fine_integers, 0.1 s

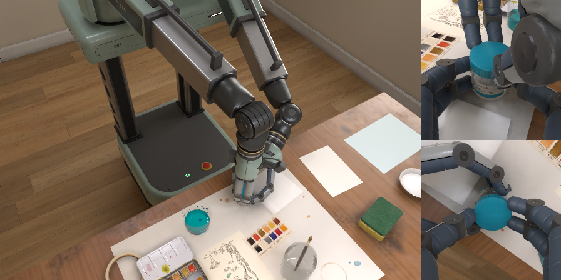R 664 -101 56, 0 0 -100, 71 -70 0, 32, tips 0 -24 145, 12 25 146, -12 25 146. L 662 -97 25, 41 -84 -36, -90 -44 0, 35, tips 0 26 145, 12 -26 147, -12 -26 147. Camera 1035 -422 798, -56 33 -76, 51 86 0
66413,-10147,5552,28986,12065,-1,3157,0,-2409,14464,1152,2460,14586,-1151,2456,14596,66226,-9680,2457,18635,-11530,12739,3485,0,2611,14519,1152,-2595,14668,-1151,-2573,14657

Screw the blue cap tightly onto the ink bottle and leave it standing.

66483,-10063,5463,31036,4763,-10,1680,0,-177,13620,1151,626,14007,-1151,600,14006,66229,-9673,2455,18643,-11508,12743,2002,0,86,13527,1151,-490,13984,-1152,-495,13961
